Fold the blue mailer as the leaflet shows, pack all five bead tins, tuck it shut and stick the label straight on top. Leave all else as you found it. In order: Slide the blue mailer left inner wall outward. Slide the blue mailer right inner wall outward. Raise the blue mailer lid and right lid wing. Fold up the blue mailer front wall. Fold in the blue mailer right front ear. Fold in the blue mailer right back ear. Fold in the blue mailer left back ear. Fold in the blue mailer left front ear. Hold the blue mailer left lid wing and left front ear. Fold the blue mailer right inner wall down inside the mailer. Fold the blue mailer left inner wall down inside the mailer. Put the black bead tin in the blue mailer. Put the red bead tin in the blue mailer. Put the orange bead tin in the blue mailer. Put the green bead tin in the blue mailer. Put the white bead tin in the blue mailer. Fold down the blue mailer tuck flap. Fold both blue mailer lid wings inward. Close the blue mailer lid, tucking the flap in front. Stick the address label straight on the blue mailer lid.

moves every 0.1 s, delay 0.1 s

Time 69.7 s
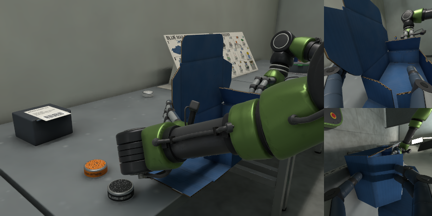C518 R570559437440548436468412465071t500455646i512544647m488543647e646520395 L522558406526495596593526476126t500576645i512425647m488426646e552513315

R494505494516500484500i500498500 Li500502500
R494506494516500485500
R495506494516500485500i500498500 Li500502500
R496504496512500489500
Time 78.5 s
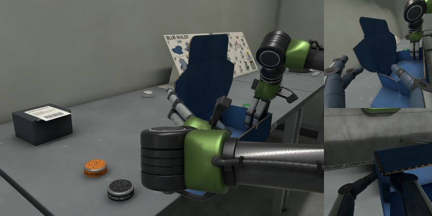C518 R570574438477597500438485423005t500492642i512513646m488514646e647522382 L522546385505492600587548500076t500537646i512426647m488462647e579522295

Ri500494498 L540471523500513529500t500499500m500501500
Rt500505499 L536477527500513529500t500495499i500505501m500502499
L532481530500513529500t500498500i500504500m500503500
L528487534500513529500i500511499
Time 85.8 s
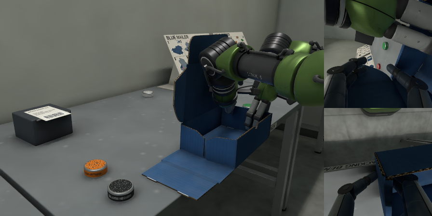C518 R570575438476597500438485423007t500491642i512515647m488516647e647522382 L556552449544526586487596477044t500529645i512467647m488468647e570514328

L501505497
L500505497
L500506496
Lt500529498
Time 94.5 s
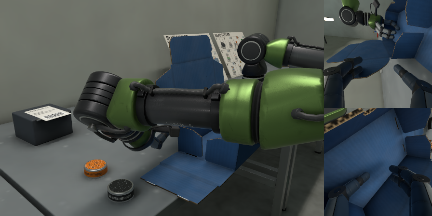C518 R546573424449584479423445468043t500473644i512533646m488533647e636519388 L503553398547506588497600495070t500544645i512457647m488458647e552514310

Rt500470502 L528507457495499502500
Rt500469502 L534510449495500502500
Rt500468502 L536513448495501502500
Rt500467501 L536517449496502502500
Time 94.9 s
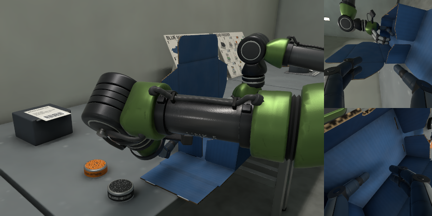C518 R546573424449583479423445468044t500472644i512533646m488533647e636519388 L510554386546511588494599490070t500544645i512457647m488457647e562519303

Rt500467501 L537521451496502502500
Rt500466501 L537522452496502502500
Rt500466500 L536525454496502502500
L532529457496502502500
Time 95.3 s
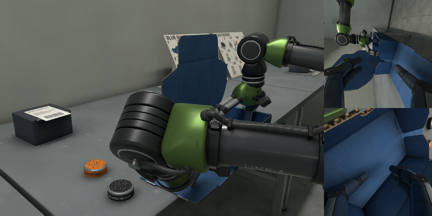C518 R546573424449583479423445468045t500471645i512533646m488533647e636519388 L522561369547517587491599485070t500544645i512457647m488457647e578522295

Rt500465500 L522534469495502502500
L506536487495502503500
Rt500465499 L490530506495501503500
L477518518496500502500
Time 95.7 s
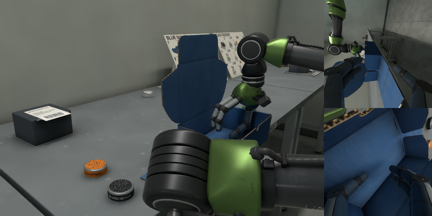C518 R546573424448583480423445468046t500470645i512533646m488533647e636519388 L531572357548523585489597481070t500544645i512457647m488457647e587523292

Rt500464499 L476506520497500501500
L484501514498500501500
hold
Rt500464499 L499500503
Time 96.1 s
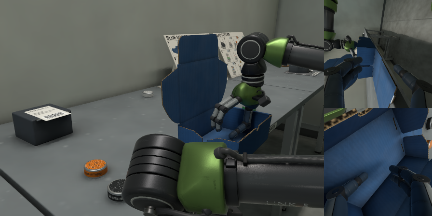C518 R545573424449583479423445468047t500469645i512533646m488533647e636519388 L524576362548526584487597477070t500544645i512457647m488457647e578522294

hold
hold
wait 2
L500501503
hold
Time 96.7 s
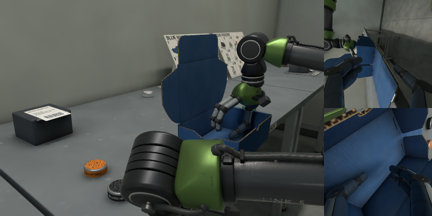C518 R545573424449583479423445468047t500469645i512533646m488533647e636519388 L523576362548527584486596477070t500544645i512457647m488457647e578522294

hold
hold
L500480503502501499500
L499460505504502497500
L497445511507503496500
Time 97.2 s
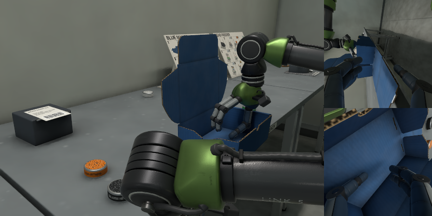C518 R545573424449583479423445468047t500469645i512533646m488533647e636519388 L523575363548526584486596477070t500544645i512457647m488457647e578522294

L497444518508504495500
L500447528509505494500
L504452535510505493500
L508462538513505491500t500498500
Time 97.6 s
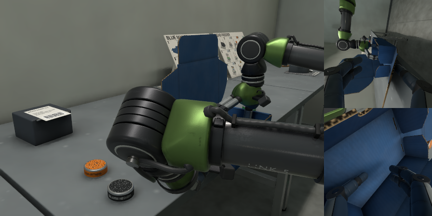C518 R545573424449583479423445468047t500469645i512533646m488533647e636519388 L523556367552517584491599486071t500546645i512457647m488457647e576522295

L512474537516504489500
L516490535516503489500
L519504533514502490500t500498500
L518509528509501494500
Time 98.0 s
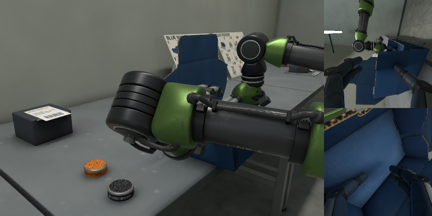C518 R545573424449583479423445468047t500469645i512533646m488533647e636519388 L526546380557497582502600503070t500544645i512457647m488457647e572521298

L516509523
L511505515
L506504508t500502501
R504514500 L499511498
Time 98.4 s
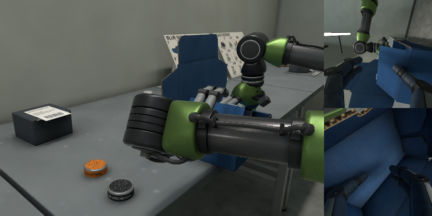C518 R545573424449583480423445468048t500468645i512533646m488533647e636519388 L531548387558488581507599510066t500540645i512457647m488457647e572521300

L493520491499499500500t500505501
L493525492495499503500t500507501
L497524498491500506500t500510501
L503518504486500510500t500513500
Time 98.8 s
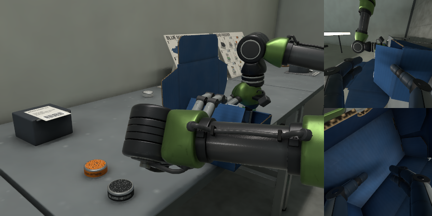C518 R545573424448583479423444468048t500468645i512533646m488533647e636519388 L530552385557489581506599510061t500536645i512457647m488457647e571521300

L506512508483500511500t500512500
L507506509482500513500
L507503509481500513500
L507502509481500513500
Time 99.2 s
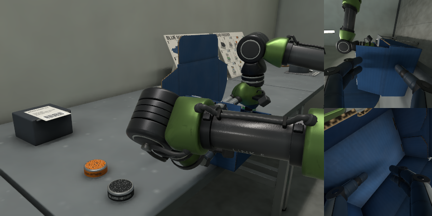C518 R545573424448583479423445468047t500469645i512533646m488533647e636519388 L531557386558510581494600492074t500548646i512457647m488457647e573521300

L506501509481500513500i500502500m500502500
L506502509482500513500t500490499i500508499m500508499
L505502509482500514500t500480498i500515498m500515498
L506503509482500514500t500475496i500518498m500516498
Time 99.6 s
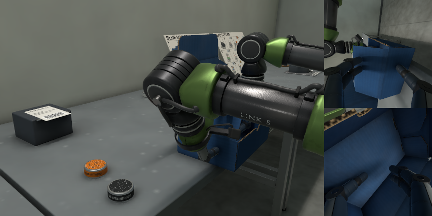C518 R545573424448583479423444468048t500468645i512533646m488533647e636519388 L533558389554536576479593471072t500548646i512458646m488459646e575522301

L506503509481500514500t500484498i500509500m500507500
L507504510482500513500t500494500i500500501m500498501
L507505510482500513500t500496500i500506500m500504500
L507506510482500513500t500499500i500504500m500503500
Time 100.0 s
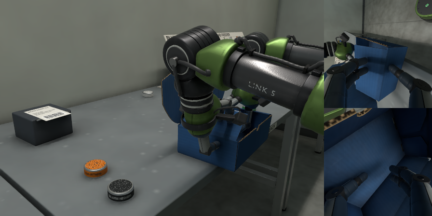C518 R545573424449583480423445468048t500468645i512533646m488533647e636519388 L534560390546560565465580452045t500532644i512469646m488471645e575521303

L506506509483500512500t500500501m500503500
L505506508488500508500t500502501i500502500m500500501
L503505506t500503501i500500501
L502504504498500501500m500498501
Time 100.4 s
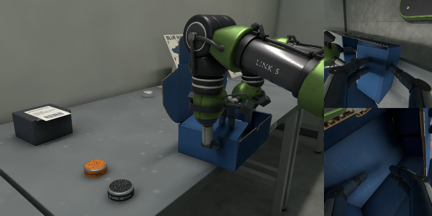C518 R545572424449583480423445467048t500468645i512533646m488533647e636519388 L535561392537577552455564438043t500533644i512472646m488473646e575521307

Rt500466499 Lt500501501
Lt500501501i500499500
L501503503499500500500
L500508502495500503500t500499500
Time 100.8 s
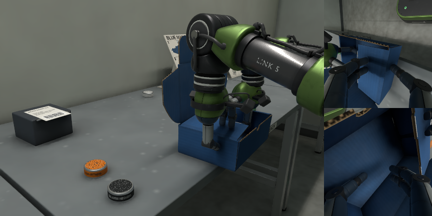C518 R545573424449583480423445467048t500468644i512533646m488533647e636519388 L535562392535578551454562436048t500536645i512471646m488471647e575521308

L499513502490500506500t500499499i500501500
L500516503487500509500i500501500m500501500
L501516504487500510500
L502517505487500510500t500498500i500501500
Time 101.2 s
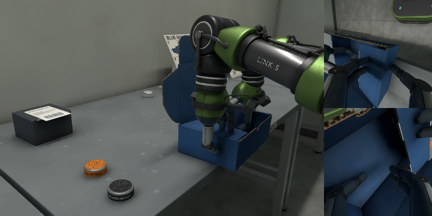C518 R545573424449583480423445468048t500468644i512533646m488533647e636519388 L535565393531584544451554431048t500536645i512470646m488470647e574520310

L502517504488500509500t500497500
L502514503491500506500
hold
Lt500498500
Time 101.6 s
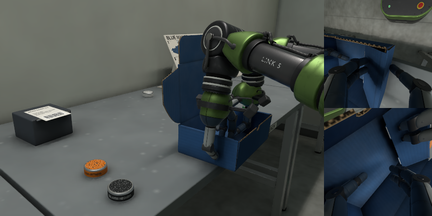C518 R545573424449583480423445468048t500468644i512533646m488533647e636519388 L535570393522592532446538425046t500534645i512471646m488471647e574519314

hold
hold
Rt500467499 L500504501497500501500t500490499i500508499m500509499
L499506500495500503500t500479495i500517496m500517496
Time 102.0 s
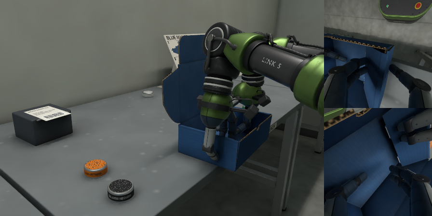C518 R545573424449583480423445468048t500468644i512533646m488533647e636519388 L535570393521593530446537425045t500533645i512471646m488471647e574519315

L499508500493500504500t500471489i500523492m500524492
L500507500493500505500i500518494
L501505502494500504500t500473489i500515495m500517494
L501505502495500504500t500476491i500513497m500514496
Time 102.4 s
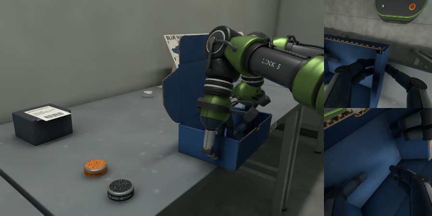C518 R545572424449583480423445467049t500467644i512533646m488533647e636519388 L534573392517596524444529422019t500521642i512486642m488485643e574518317

L500506501496500503500
Rt500468500 L499507500496500502500
L499509500497500502500m500515495
L498510499497500501500
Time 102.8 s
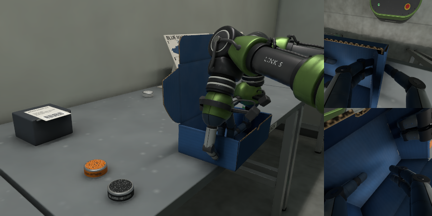C518 R545572424448583480423445467049t500467644i512533646m488533647e636519388 L534573392512597519443523421018t500520642i512485643m488484644e574518318

Rt500468500 L498511498i500515495m500516494
L497511497
Rt500468500 L497512497
Rt500468500 L496512496499500500500
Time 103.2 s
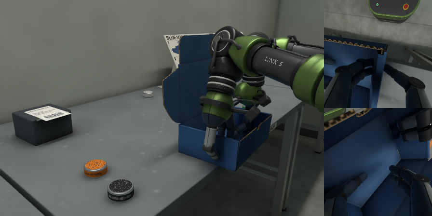C518 R546572424448583480424444467048t500468644i512533646m488533647e636519388 L534573392512598518443521421018t500519642i512484643m488484643e574518319

Rt500468500 L497511496500501504500
L497510496500501509500
L498509496500502513500
L498508496499502513500
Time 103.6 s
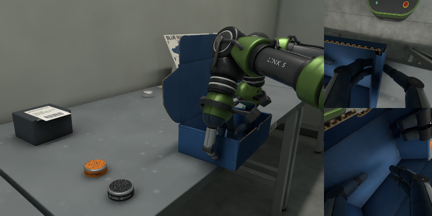C518 R546573424448583480424444467048t500468644i512533646m488533647e636519388 L534573391508598519441520422018t500517642i512482643m488482643e575518317

L498508496499502510500
L497508496
L497508496
hold
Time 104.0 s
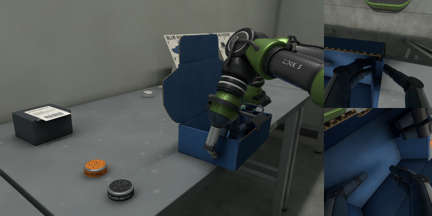C518 R546573424448583480424444468048t500468644i512533646m488533647e636519388 L534573391497598520438514423018t500517642i512481643m488482644e578520314

hold
L497503496499500500500
L497499496500500499500
L497499496
hold
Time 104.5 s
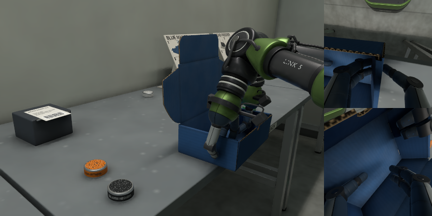C518 R546573424448583480423444468048t500468644i512533646m488533647e636519388 L534572391498598520438515423017t500516642i512481644m488482644e578520314

Lt500483492i500521493m500520493
hold
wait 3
L498498497
L498495497
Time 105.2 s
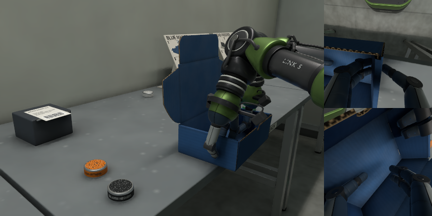C518 R546573424449583480423445468048t500468644i512533646m488533647e636519388 L534572391498598521438515423017t500515642i512481645m488482645e578520313

hold
Lt500484492i500521492m500520491
Li500521491
hold
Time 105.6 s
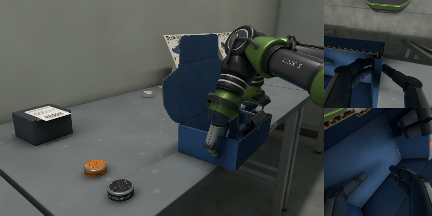C518 R546573424449583479423445468048t500468644i512533646m488533647e636519388 L534572391498598520438515423016t500515642i512481645m488482646e578520313

Lt500481491i500524490m500524489
Lm500524490
Li500522491
Lt500481491
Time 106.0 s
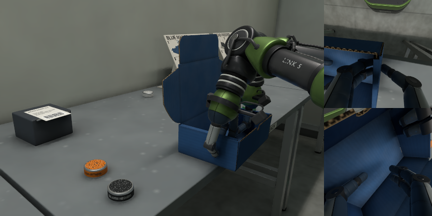C518 R546573424449583480423445468048t500468644i512533646m488533647e636519388 L533572390498598520438514423005t500512641i512489643m488489644e578520313

Lt500482491i500515494m500516493
hold
Lt500481491i500516493m500517492
Li500517493m500518492
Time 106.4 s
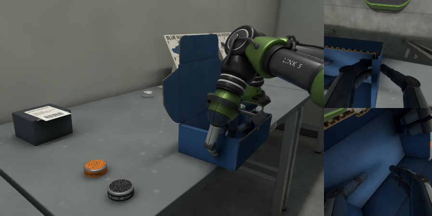C518 R546573424449583480423445468048t500468644i512533646m488533647e636519388 L533572390498598520438514423003t500511642i512490644m488490644e578520313

hold
L499501500499500501500t500480490i500518492m500519491
L500505500498499501500
L500509500498499502500
L500513501498499502500
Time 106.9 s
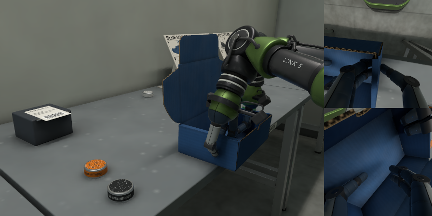C518 R546573424449583480423445468048t500468644i512533646m488533647e636519388 L533572390497598519438513423003t500511642i512490644m488491645e578520314

L500516501497500502500
L500518500497500501500t500480489
L500519500
L500517500
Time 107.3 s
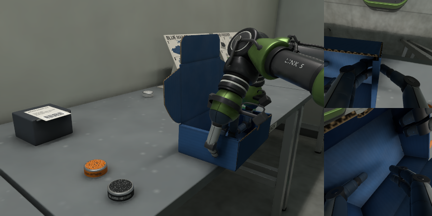C518 R546573424448583480424444467048t500468645i512533646m488533647e636519388 L533572390494598517438510422003t500510641i512490644m488490644e578519315

L500512500
L500507500
L500506500
hold
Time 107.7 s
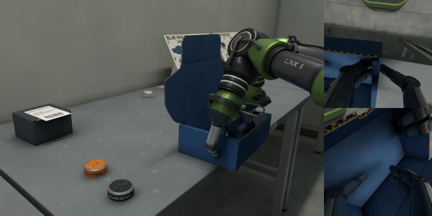C518 R546573424448583480423445467048t500468645i512533646m488533647e636519388 L533572390494598517438510422003t500510640i512490644m488490644e578519315

hold
hold
R502503498
R500492499 L498507501
R492482500t500468499 L487507503
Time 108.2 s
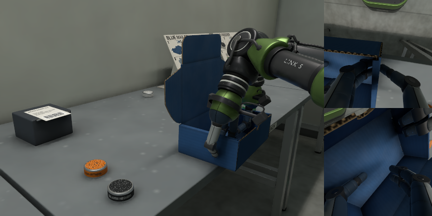C518 R545572424448583480423445468051t500465645i512533646m488533647e636519388 L533572390494598517438509422003t500510641i512490644m488490644e578519315

R482477502499501500500t500474498 L475507505499501500500
R473474503499502501500t500487498 L465507506
R468472504t500515501 L462507505499502500500
R467472503500502500500t500525501 L461507505
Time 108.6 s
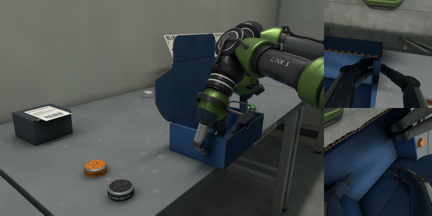C518 R540564425448583479423444469078t500438645i512533646m488533647e632518390 L525572392494599516437509423003t500510641i512490644m488490644e576518318

R467471503t500524501 L462507504500502500500
R468471503500502500500 L462507505
R470473503t500506500 L464507505500502500500
R478481502 L474507503
